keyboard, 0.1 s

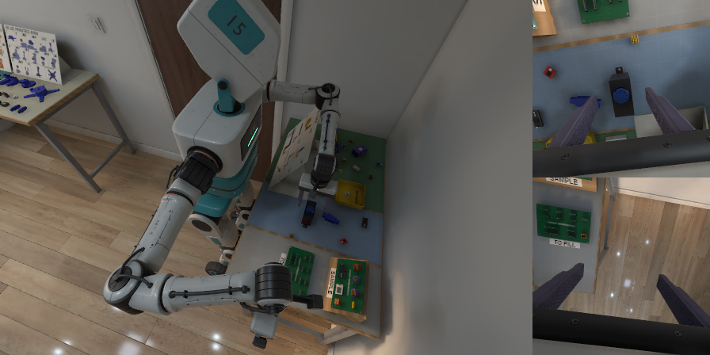R 25 708 113, 0 100 0, -30 0 -95, 128. L 206 854 520, 0 100 -1, -95 0 31, 83. Base. Camera 971, 2 79 61, 100 -3 0

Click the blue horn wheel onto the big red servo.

L> a5 r19 s7 z16
